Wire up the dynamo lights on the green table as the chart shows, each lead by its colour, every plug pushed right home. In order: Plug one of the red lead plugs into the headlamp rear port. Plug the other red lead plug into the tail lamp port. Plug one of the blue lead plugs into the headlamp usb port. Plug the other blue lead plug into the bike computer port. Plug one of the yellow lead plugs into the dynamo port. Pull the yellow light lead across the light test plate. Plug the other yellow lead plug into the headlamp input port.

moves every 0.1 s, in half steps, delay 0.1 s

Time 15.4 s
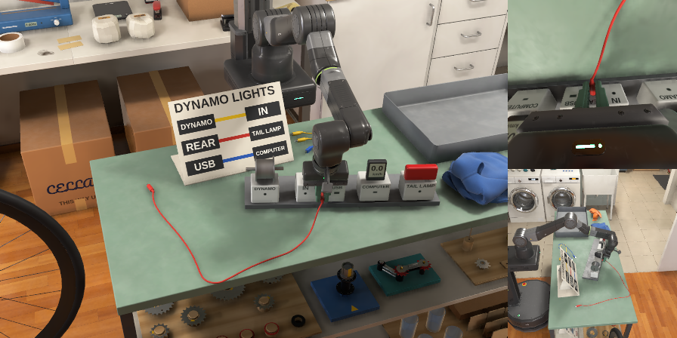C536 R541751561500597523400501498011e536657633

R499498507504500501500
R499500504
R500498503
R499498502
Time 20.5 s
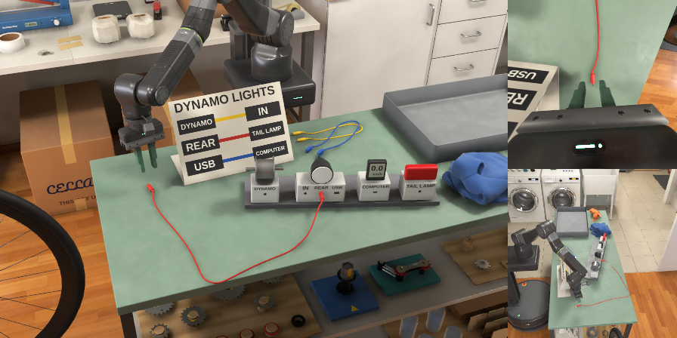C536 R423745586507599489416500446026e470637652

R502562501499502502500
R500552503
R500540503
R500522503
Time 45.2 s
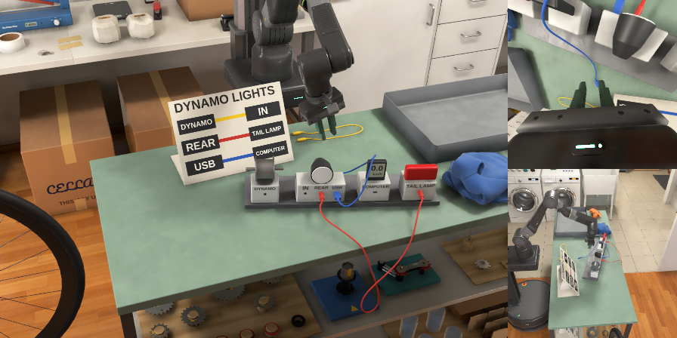C536 R547724600525596515414529459023e529613666

R494562567505476484500
R497568542506478487500
R498558519506482489500
R499538507503490493500
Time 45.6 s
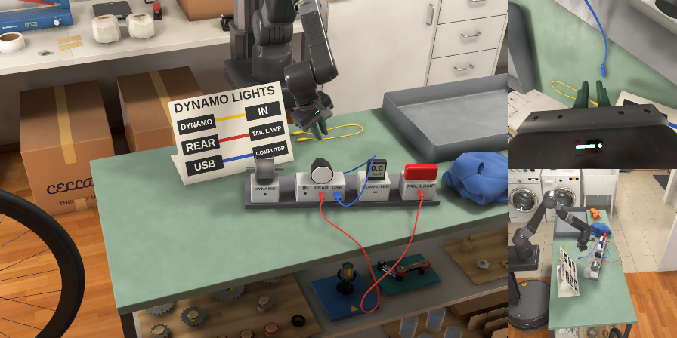C536 R545737615533591525427541445014e527615664

hold
R499500504
hold
R500500500
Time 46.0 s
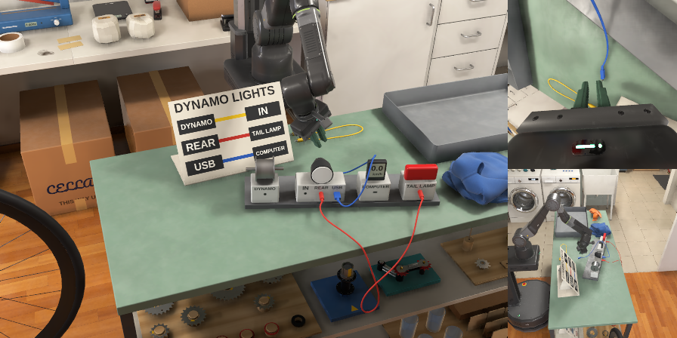C536 R545742616535590528431544443014e527618660

R500512500
R499536502502498501500
R499550502
R500552500
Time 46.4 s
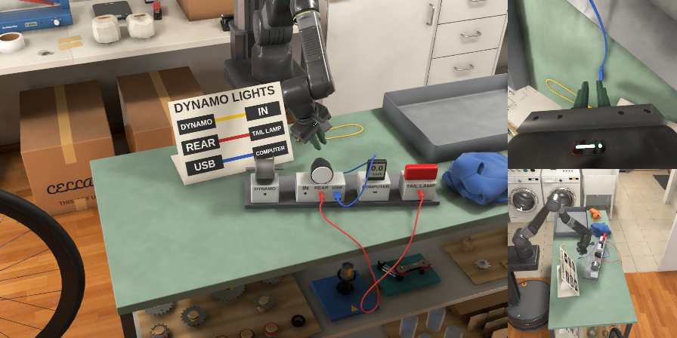C536 R545746616534590528431544442014e527620658

R502546501499500502500
R499538502
R499530502
R499522502
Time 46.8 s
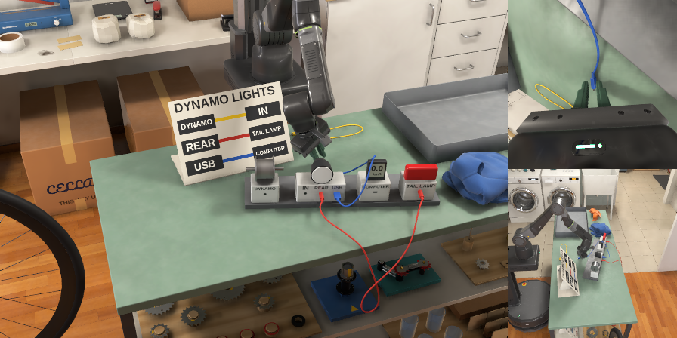C536 R545757616533590529431544442014e529626652

R500514503
R500506503
hold
R503502505
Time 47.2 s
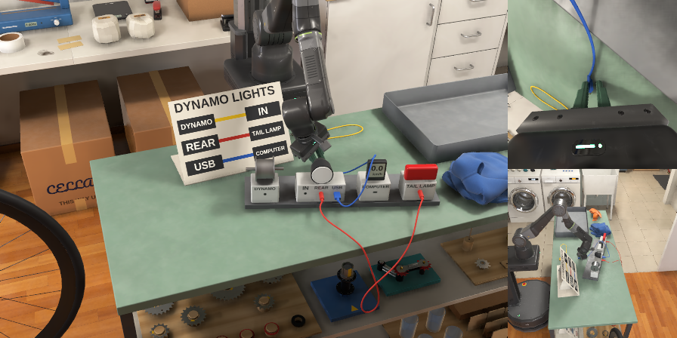C536 R545760616533590528431544442014e529628650

R505502507
R507502508
R507504508
R507504508
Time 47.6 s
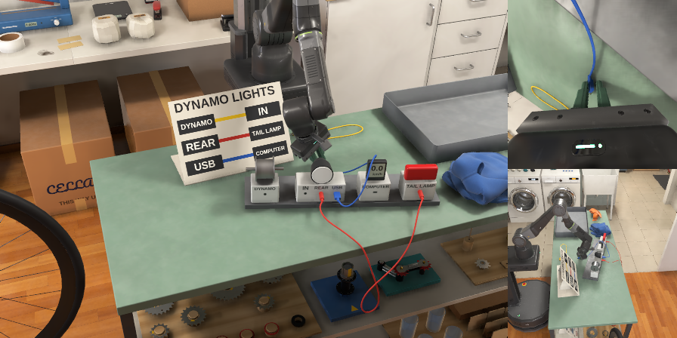C536 R546760616534590528431544442014e529628650

R505504507
R506506505
R506506505
R503506505
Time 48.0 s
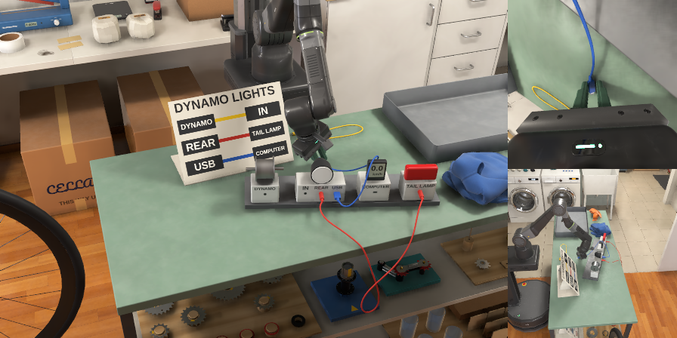C536 R547760617534590529431544442015e530628651

R502504504499500502497
hold
hold
R502504504500500500496
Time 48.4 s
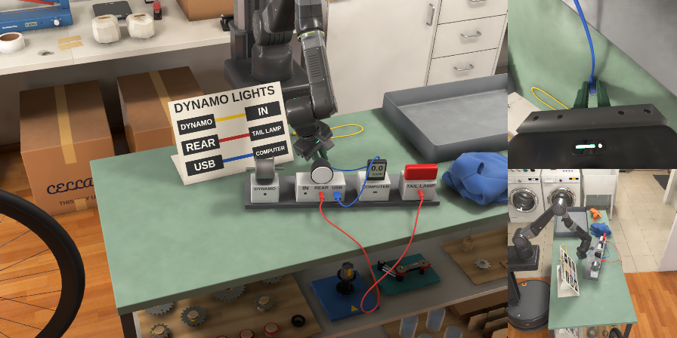C536 R547760618533590528431543442014e531628651

R502504504501500498508
hold
R503504505495500506500
R503504505484500520500
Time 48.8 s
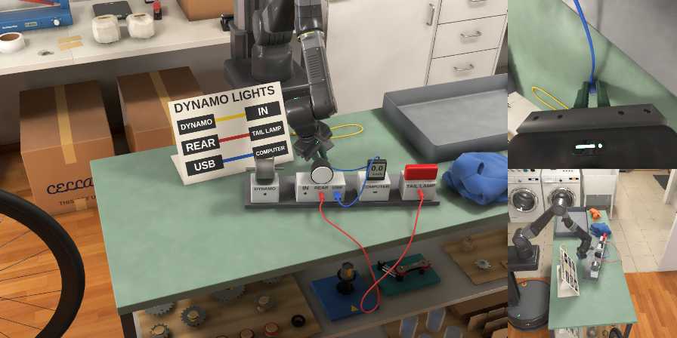C536 R547760617534590528431544442013e531628651

R505506507477500528500
R504504508476500530500
R502504507475500531500
R502502504475500531500
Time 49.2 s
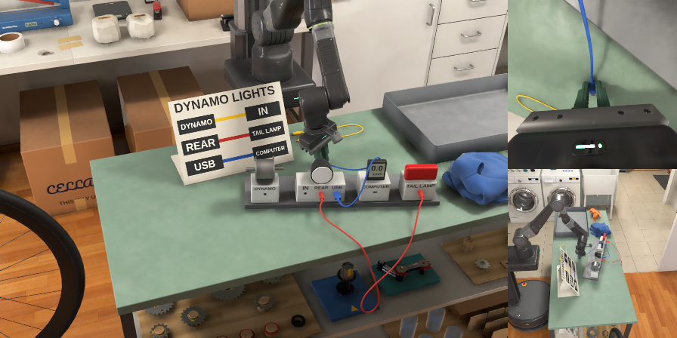C536 R548761618516598514425521437013e538623657

R503504503481500523500
R503508503491500511500
R500508503
hold
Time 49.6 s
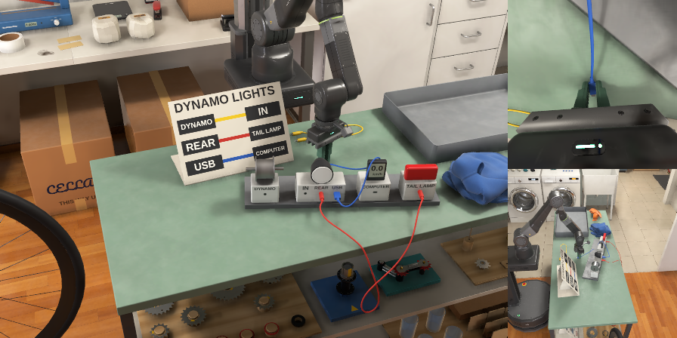C536 R548762618499600501423500436013e545622662

R499500502
R499492502500500500500
R499486502
hold
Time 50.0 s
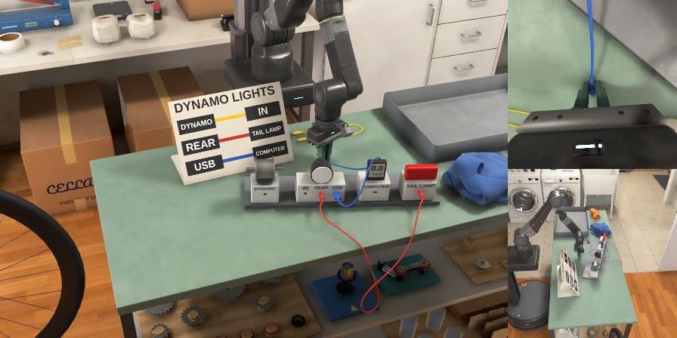C536 R548761618500600500423500436013e545622662

hold
hold
R501468498500504500490
R502434494500508500500
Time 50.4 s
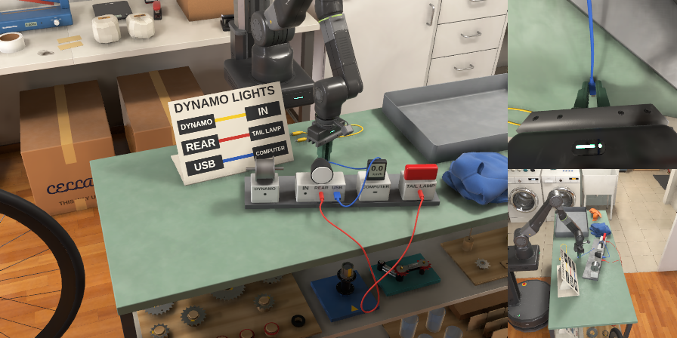C536 R548760619500600501423500436013e545621663

R502406491500512500500
R502392488500514500500
R504386485500514500500
R505388481500514500500
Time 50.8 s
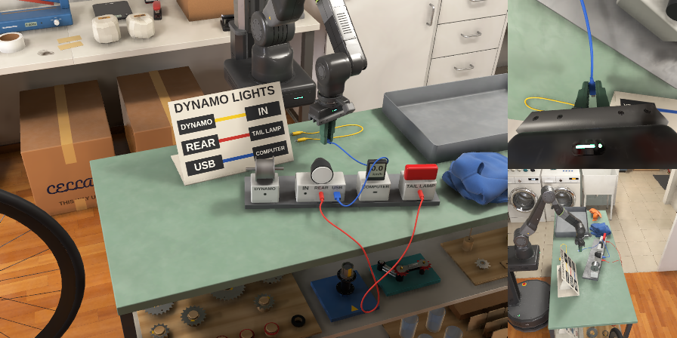C536 R549738616500600500417500444012e539611674

R504394473502516501500
R506402461502518501500
R509412448500518500500
R509418435500518500500
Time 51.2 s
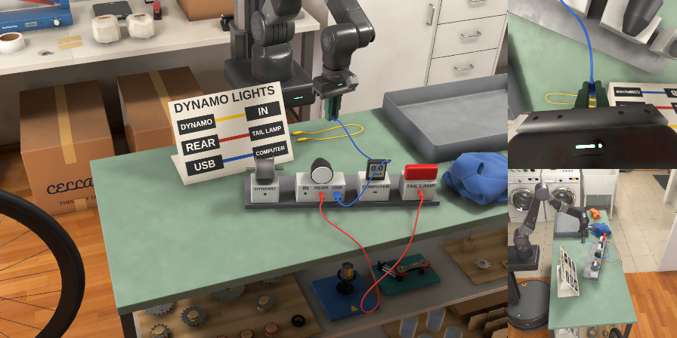C536 R551715608499600501411500455012e534605683

R509426422500520500500
R512434412500522500500
R513440405500522500500
R513444402500522500500
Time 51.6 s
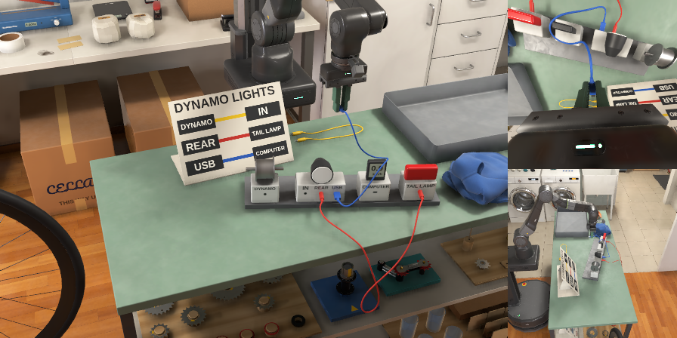C536 R553699590499600501405500469012e535608676

R517454403498524499500
R524470404498524499500
R537498407500522500500
R546526414500520500500
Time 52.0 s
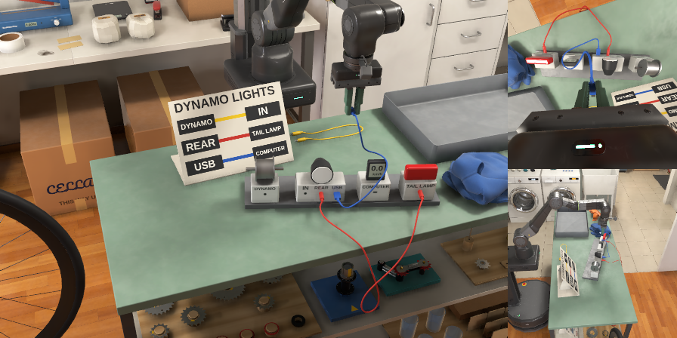C536 R558690568500600501401500487012e539621661

R549556434498516499500
R546576460498512499500
R540594486
R536606503
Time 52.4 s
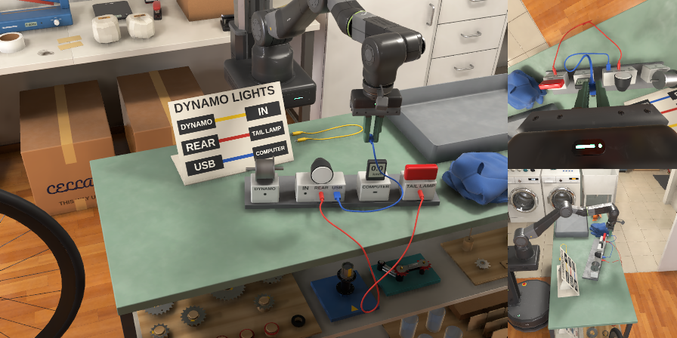C536 R569704556500600502400500498012e547641646

R532610511
R531604512
R524582512
R517556508
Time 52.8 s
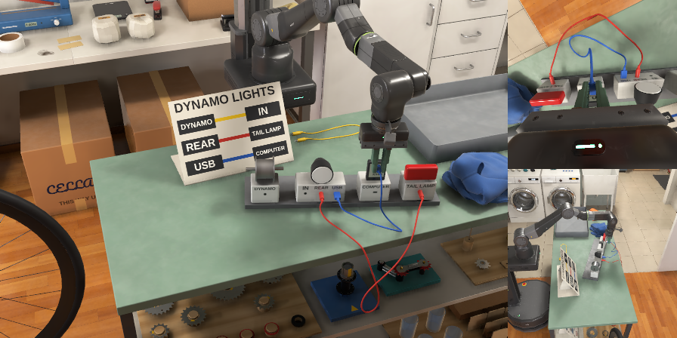C536 R576727558500600502400500498012e552647644

R508528506
R502508504
hold
hold
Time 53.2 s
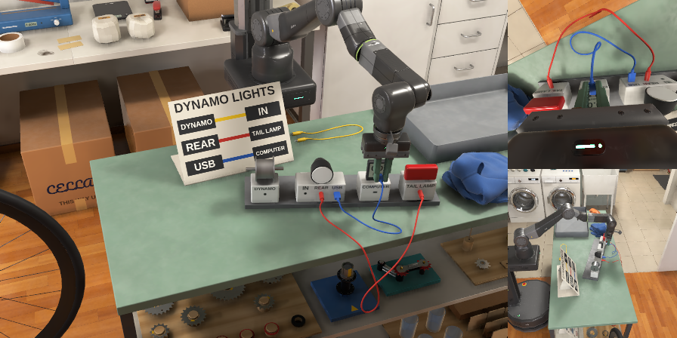C536 R578733559500600501400500498012e554649644

R499524502
R497550503
R497560503
R497552503
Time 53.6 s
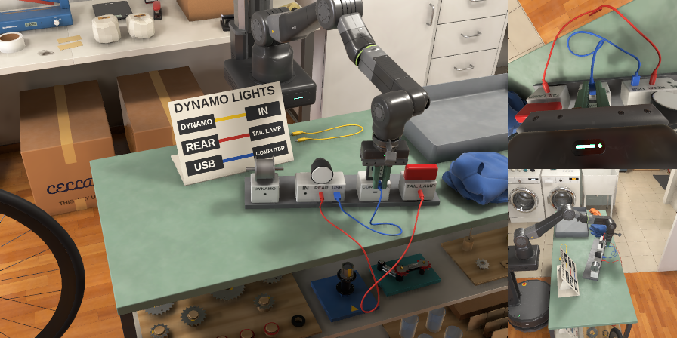C536 R577741559500600502400500498012e554651643

R497542503
R499532502
R499520504
R499510507
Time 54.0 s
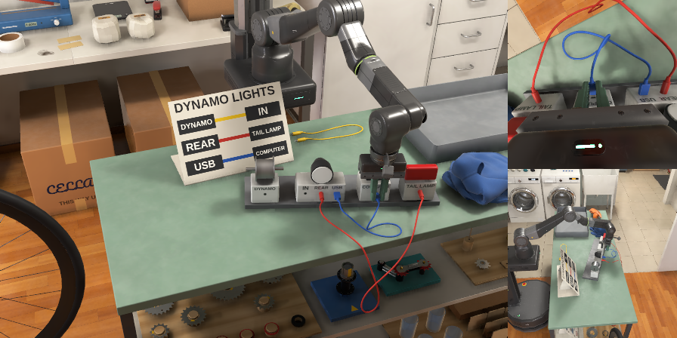C536 R577750559500600502400500498012e555655641

R500502510
R498500512
R500498513
R499498514
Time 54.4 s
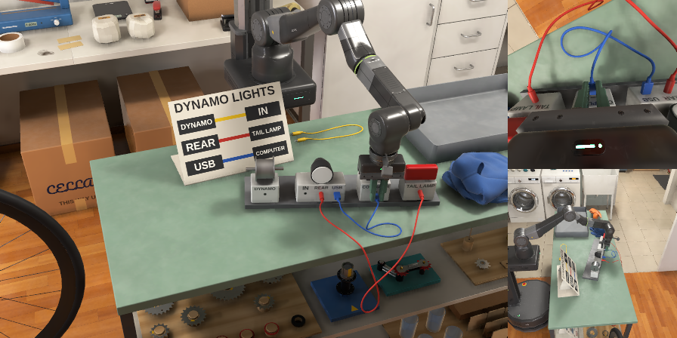C536 R577751561500600501400500498012e555654642

R499498517502500501500
R498498519
hold
hold
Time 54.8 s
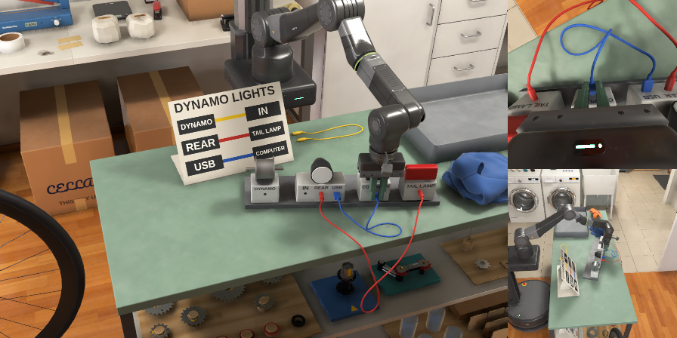C536 R577751562500600500400500498012e555651643

R498498512504500501500
R498498509
R498498506
R499498504
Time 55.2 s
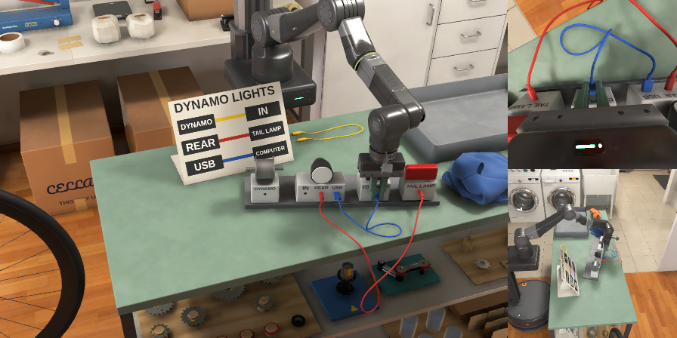C536 R577751562500600500400500498012e555651643

hold
hold
R499500502508500499500
R499500502514500499500
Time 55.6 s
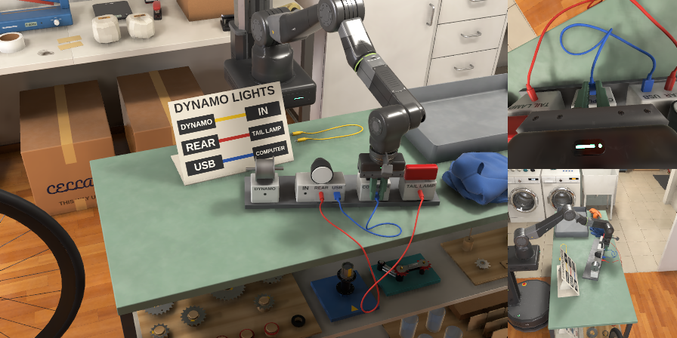C536 R577751562500600502400500498012e555652643

R497498503510500500500
R499498507
R498498512
R499498514
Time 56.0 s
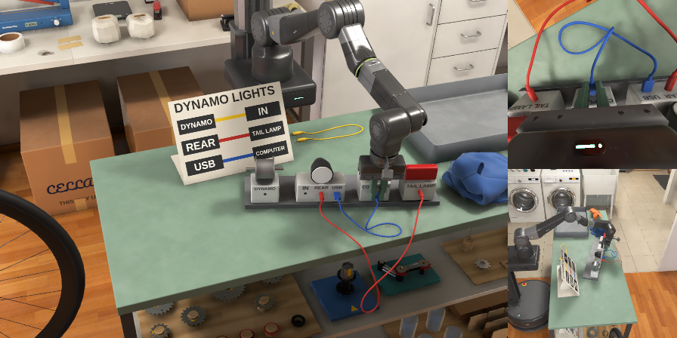C536 R577751562500600507400500498012e555656641

R497498516
R499498514
R498498512
R497498503
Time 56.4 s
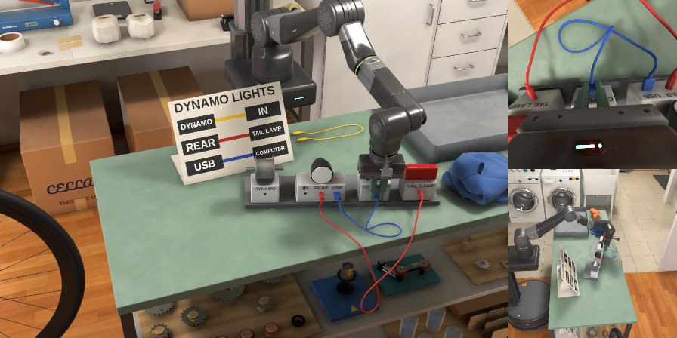C536 R577751563500600506400500499012e555655641

R499498502
R498498499
hold
hold
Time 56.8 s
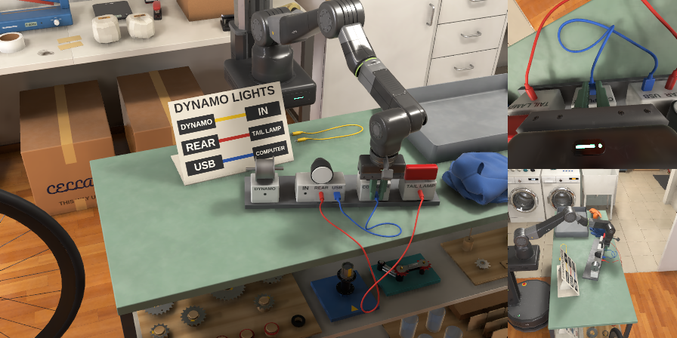C536 R577751563499600508400500498012e555656641

R500498500500500500515
hold
hold
hold
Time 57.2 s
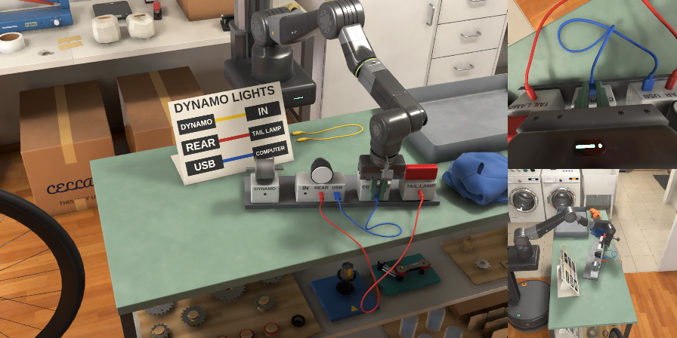C536 R577751563499600508400499498013e555657641

hold
R499498502
R499492502
R497466500500496500500
R498436499500490500500
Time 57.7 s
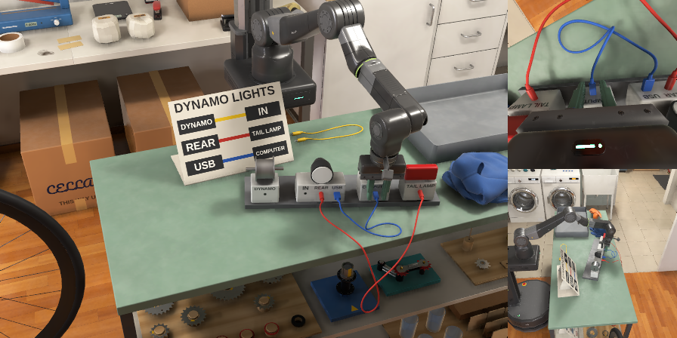C536 R577751562499600508400500498027e555656641

R500404497500484500500
R498386499500480500500
R492390509503476500500
R485410524503472500500
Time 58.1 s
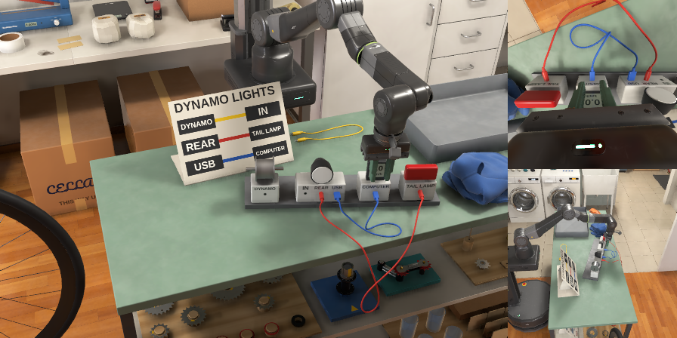C536 R577731561499600508401500487027e554649644

R474444551502466501500
R463476581503458503500
R455500603504452501500
R451514612504450501500
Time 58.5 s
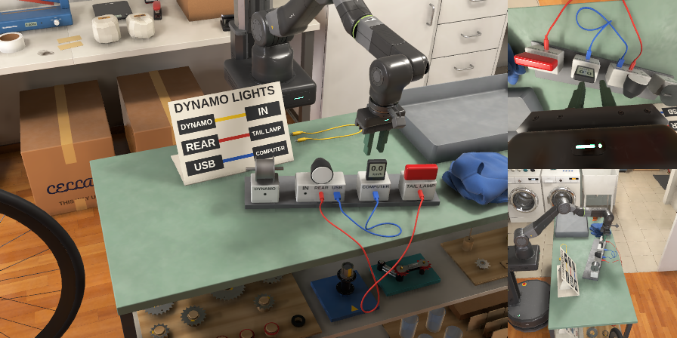C536 R572718572496600509408499461027e550634653

R448520615503450503500
R448520615503448505500
R448520615503448505500
R449520613503450503500
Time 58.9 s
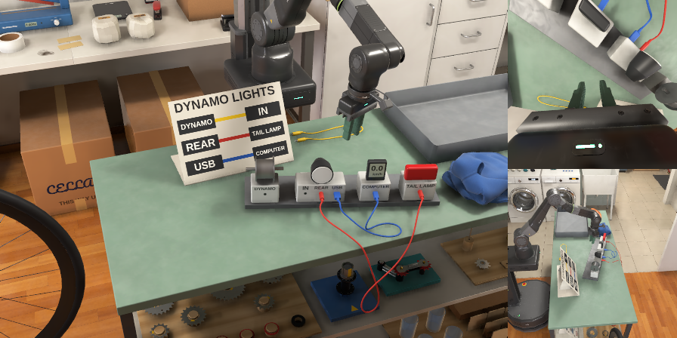C536 R560723597490599508430499429027e544617668

R449518613503450503500
R448518615503448505500
R451520615502448504500
R449520613502450504500
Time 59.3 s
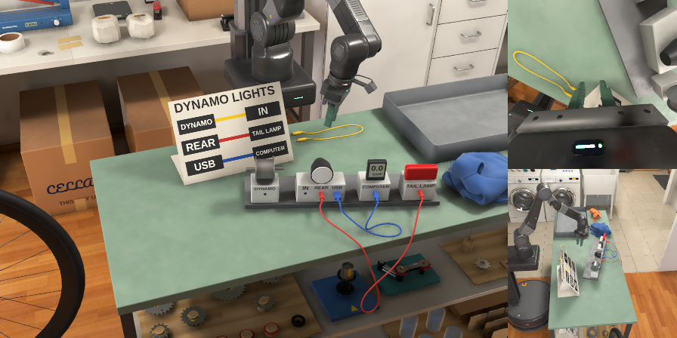C536 R549727622485599505463499407027e539606683

R449518613502450504500
R449520611502450504500
R454526602500450503500
R462534585500454503500
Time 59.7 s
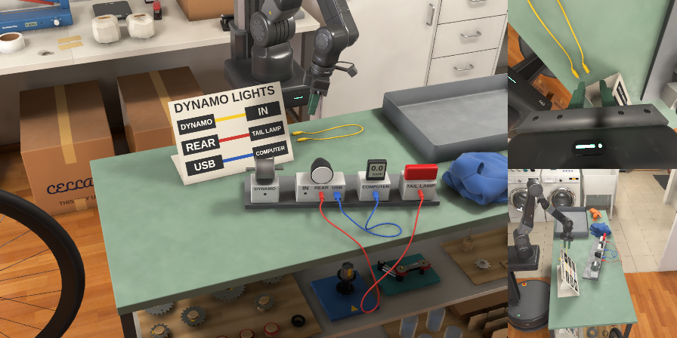C536 R538732646481598499502500400027e534599697

R477540551500464503500
R489542520500474503500
R498528506
R499508502500496500500
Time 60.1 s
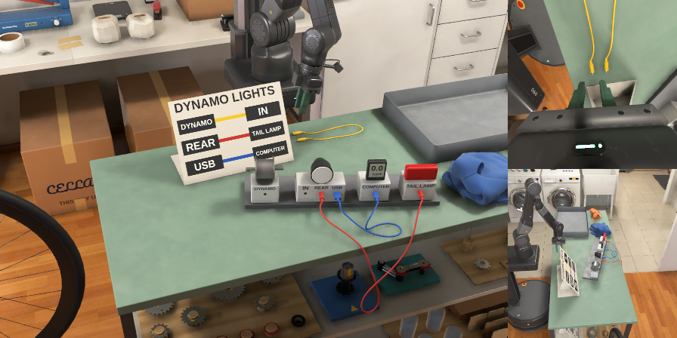C536 R532740658480598493530500405027e536599698

hold
R500498500
hold
hold
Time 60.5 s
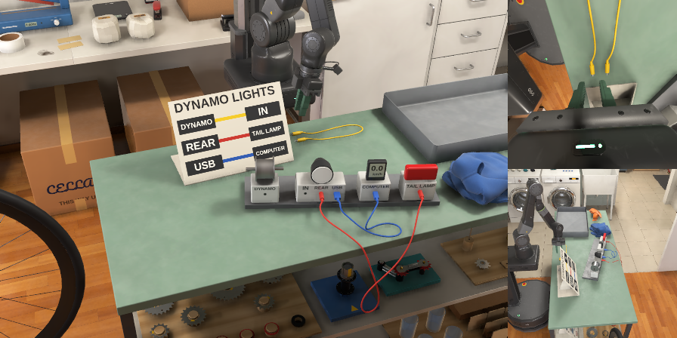C536 R532742659480598493532500405027e537599697

hold
R500500500
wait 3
R499530502
R497560500
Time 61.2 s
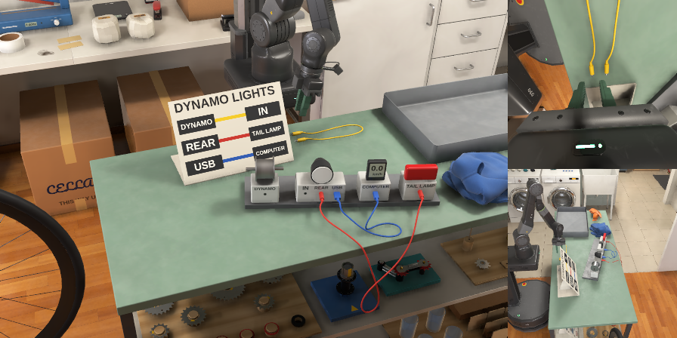C536 R532742658480598493532500405027e537599697

R498570499500498500500
R497564500
R497554503
R499542504
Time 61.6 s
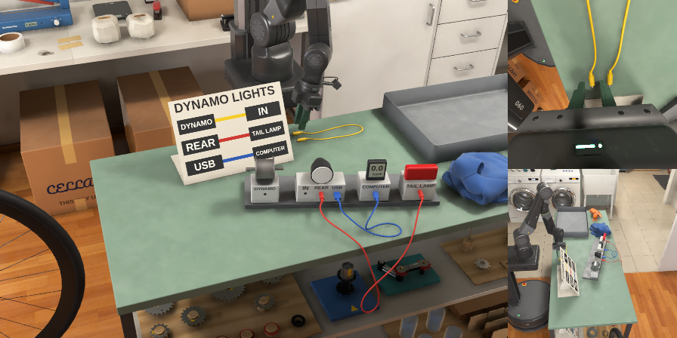C536 R532756658480598493533500406027e545609680

R500524503
hold
R500500500501498498473
hold
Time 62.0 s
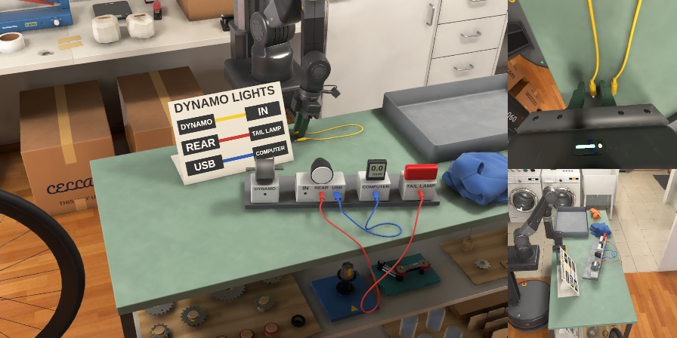C536 R532762659480598493533500406027e545614672

R500500500500500500500
hold
hold
hold
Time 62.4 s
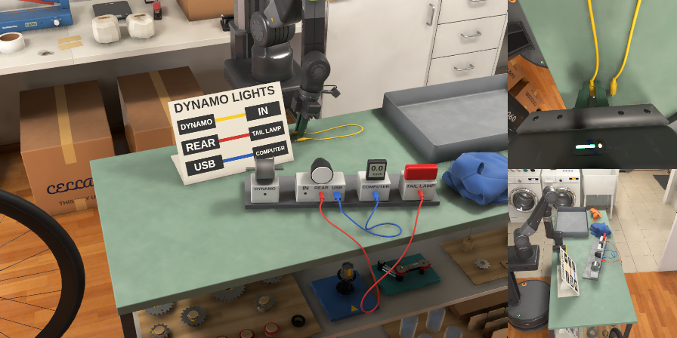C536 R532762658480598493533500406011e545614672

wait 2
R502482501500504500500
R506464505500506500500
R510456510499506502500
R512438510499510502500
